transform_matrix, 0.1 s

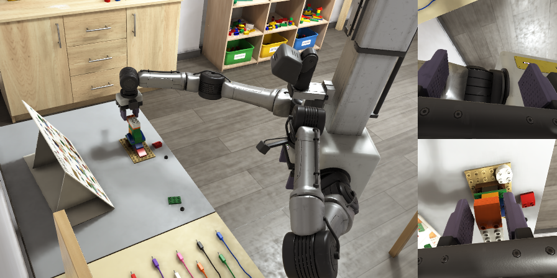R 707 -360 132, 0 0 -100, -86 -51 0, 41. L 199 222 427, 1 1 -100, 1 -100 -1, 94. Base. Camera 526 1004 1182, -9 -76 -64, -99 2 11
right matrix: 0.514 -0.858 -0.001 0.707 -0.858 -0.514 0.004 -0.360 -0.004 -0.001 -1.000 0.132; gripper: 0.041
left matrix: 1.000 0.009 0.006 0.199 0.009 -1.000 0.011 0.222 0.006 -0.011 -1.000 0.427; gripper: 0.094
base: 0.000 0.000 0.000

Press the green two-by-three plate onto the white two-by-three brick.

right matrix: 0.515 -0.857 0.002 0.708 -0.857 -0.515 0.002 -0.360 -0.001 -0.003 -1.000 0.133
